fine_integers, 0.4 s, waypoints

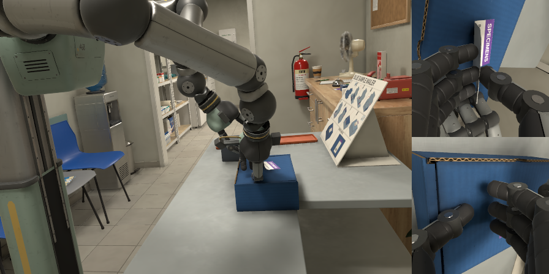R 553 -114 96, -4 59 -81, -8 80 59, 14, tips 0 -16 144, 23 16 146, 0 16 146, -23 17 147. L 548 -37 145, 59 9 -80, 79 13 60, 0, tips 0 6 144, 23 -11 147, 0 -7 144, -23 -11 147. Base. Camera 500 -980 393, -7 97 -22, 99 5 -10
55260,-11443,9643,1332,-29665,-9667,1389,0,-1591,14384,2303,1595,14636,0,1568,14646,-2303,1655,14691,54812,-3679,14509,17151,20175,6658,0,0,608,14352,2303,-1143,14656,0,-652,14426,-2303,-1127,14692,0,0,0

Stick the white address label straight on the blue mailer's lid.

54853,-11466,8680,1245,-29562,-9550,3317,0,-3582,14845,2303,1611,14613,0,1584,14628,-2303,1639,14677,55147,-3601,15161,17214,20247,6556,0,0,-369,13874,2303,-1092,14718,0,918,13535,-2303,-1115,14696,-4,1,-2
